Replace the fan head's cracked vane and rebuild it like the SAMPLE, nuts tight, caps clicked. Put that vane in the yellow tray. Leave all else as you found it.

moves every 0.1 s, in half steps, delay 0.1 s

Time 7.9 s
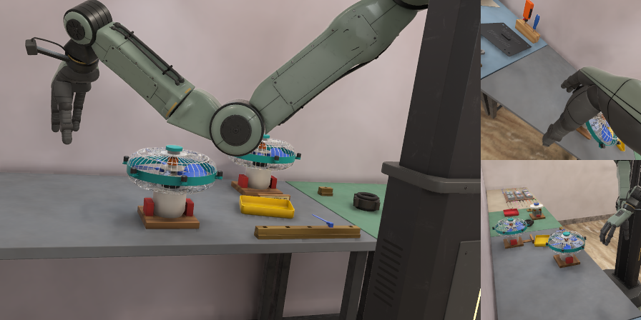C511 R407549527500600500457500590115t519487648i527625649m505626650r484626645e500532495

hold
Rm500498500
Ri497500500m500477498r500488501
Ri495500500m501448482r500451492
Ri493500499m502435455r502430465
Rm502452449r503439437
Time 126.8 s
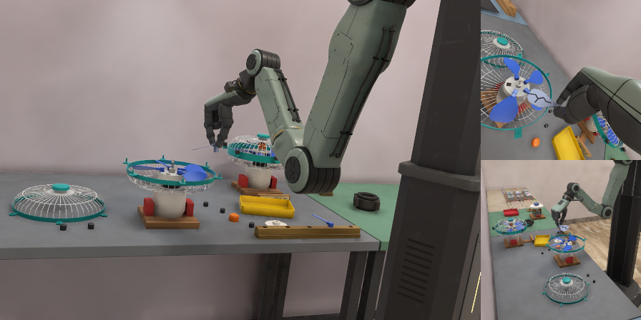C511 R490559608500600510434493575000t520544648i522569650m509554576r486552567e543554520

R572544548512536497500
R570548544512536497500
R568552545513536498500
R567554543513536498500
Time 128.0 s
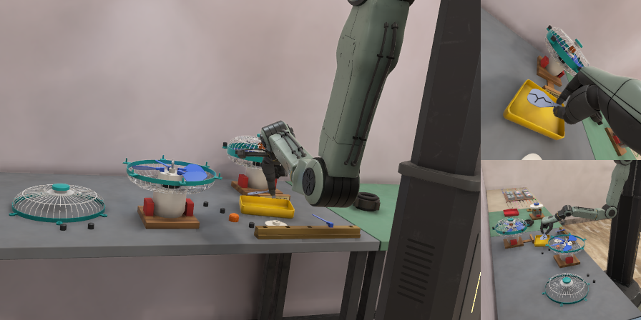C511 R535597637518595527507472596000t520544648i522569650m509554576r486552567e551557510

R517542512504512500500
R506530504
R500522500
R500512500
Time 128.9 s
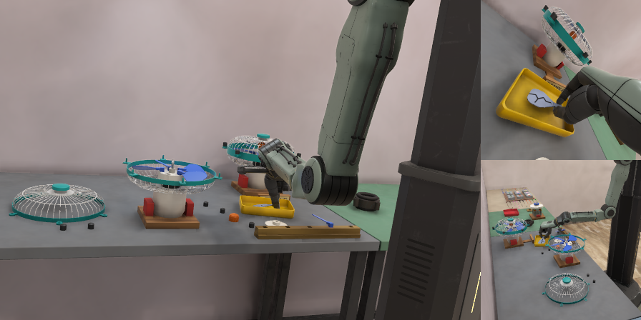C511 R539606640520594528514469594000t520544648i522569650m509554576r486552567e551557512

Rt500499500i500501500
hold
Rt500499500i500501500
Ri500501500
R500498500t501497500i500503500
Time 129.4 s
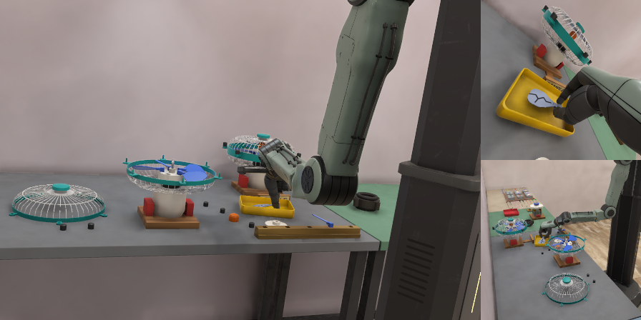C511 R539606640520594528514469594001t519542648i522571650m509554576r486552567e551557512

R500496500t500492500i499507500m500499503r500498503
R501484497500502500500t500492500i499507500m500500505r500497507
R504470494500506500500t500494500m500497507r500497508
R514458482498516505500m499499508r500498508
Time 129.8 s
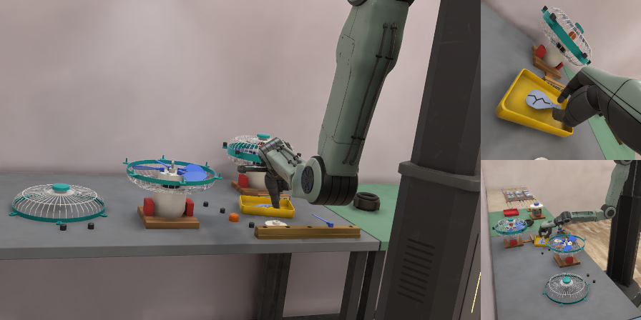C511 R539605640520594528515469594010t519536648i521577650m509553578r486550570e551557512

R526454470497526508500t500498500m499501505
R535456461495532509500m500501505r500500504
R537460458495534509500m500500503
R539466457495536509500m500500503
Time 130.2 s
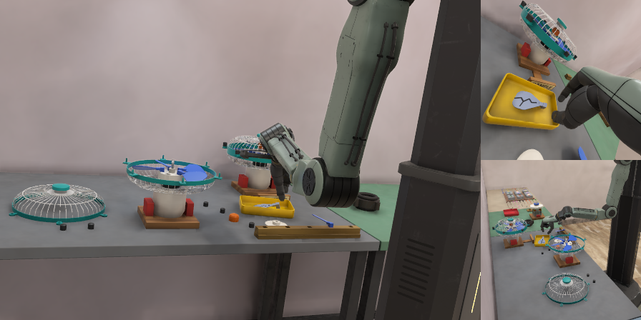C511 R544595634519596523532472590014t519533648i521579650m508553586r486548578e551557509

R538474455494536510500m500500502
R540480454494536510500
R542482453495536509500m500500501
R542488453495536509500
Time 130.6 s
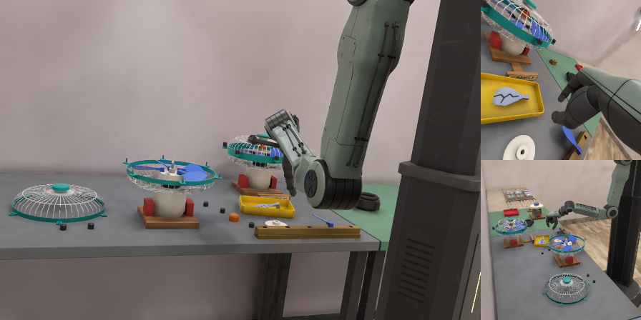C511 R552589623516598515557479579014t519533648i521579650m508552589r486549580e552557507

R540494454494534510500
R542498453494534510500
R544504452494536510500
R543512451495536509500
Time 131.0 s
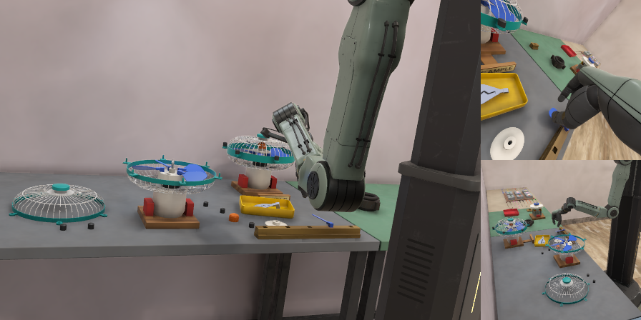C511 R560587614512599509575485565014t519533648i521579650m508552589r486549580e553558505

R542518449495536509500
R543526451494534510500
R541532456495532509500
R531534467496524506500
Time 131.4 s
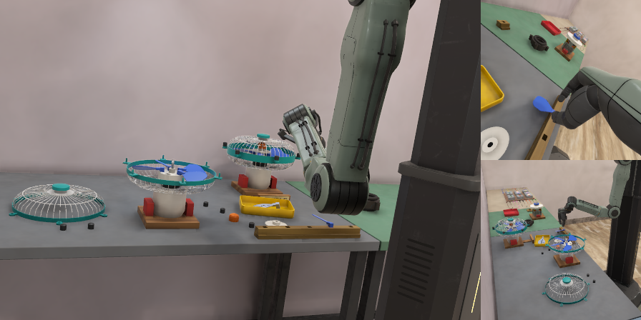C511 R570591602504600503592495540014t519533648i521579650m508552589r486549580e555558502

R517528481497516504500
R507516492
R501504497498502501500
hold
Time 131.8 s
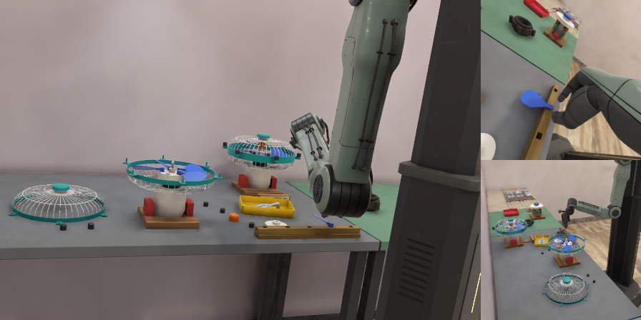C511 R575597596501600501596499527014t519533648i521579650m508552589r486549580e556558500

hold
R499514507
R498528514i500499500
R498532514t500504500i500496500
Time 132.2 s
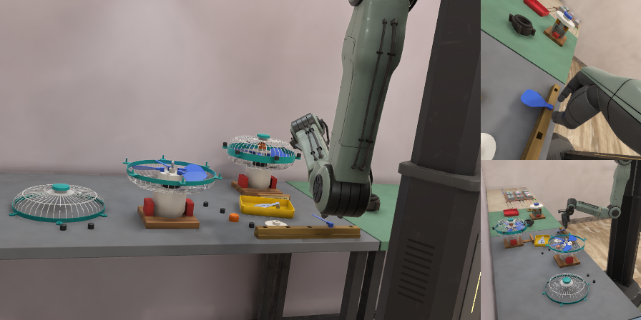C511 R575598597501600500596499527014t519533648i521579650m508552589r486549580e555558500

R499528512
R499516507i500495500
Rt500503500i500495500
R500500500i501495500
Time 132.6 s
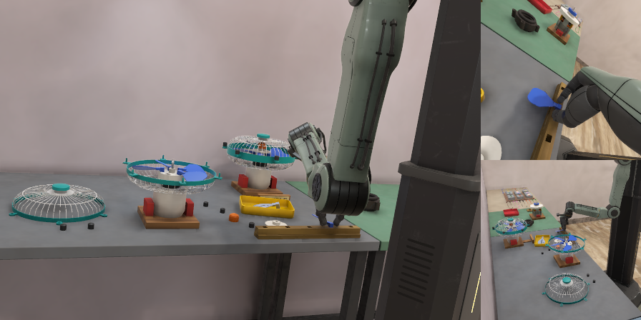C511 R574604600501600500596499527009t519536648i521575650m508552589r486549580e555558502

Rt500503500i501495500
Rt500503500i501495500
Ri499500500
Rt500503501i500501500
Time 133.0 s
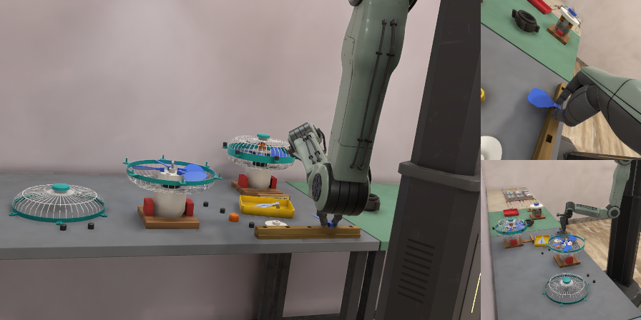C511 R574604600501600500596499527003t520539648i522570650m508552589r486549580e555558502

Rt500503501
Rt500504500
Rt500506500
Rt500506500
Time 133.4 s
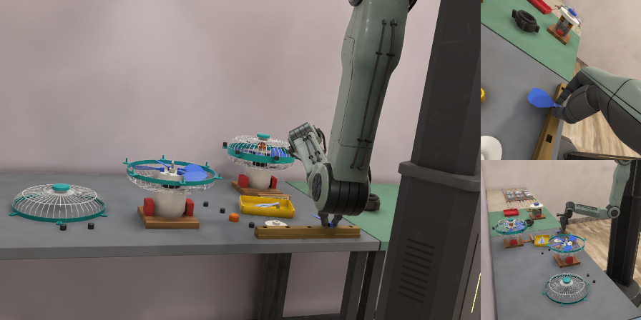C511 R574604600501600500596499527001t520542649i522571651m508552589r486549580e555558502

Rt500503499i500495499
R501500497505500502500t500507497i501489497m500500497r500500497
R502498495511500504500t501511495i502485495m500500496r500500496
R503488496510500502500t501512495
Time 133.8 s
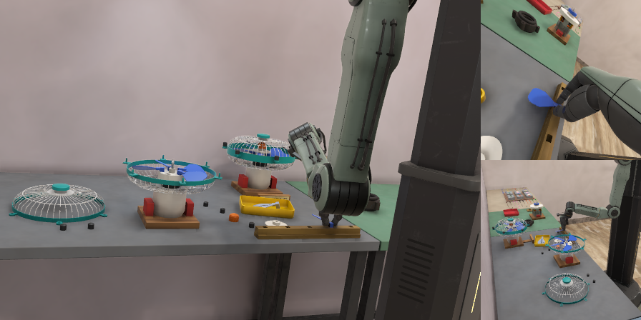C511 R574604600500600502596499527000t520544649i521571650m508552589r486549579e555558501

R502480499t501513496m500500496r500500497
R500476500m500500496r500500497
R498474501m500500496r500500497
R498472501m500500496r500501497
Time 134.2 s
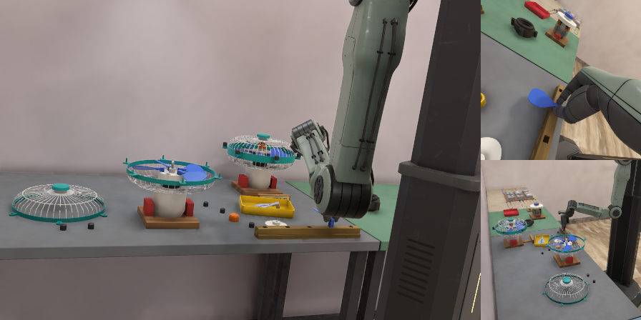C511 R575600599499600506596499527000t519544648i522569650m508553583r486549574e556558499

R500472500m500500496r500501497
R500480500
Rm500500497r500501497
R500500500
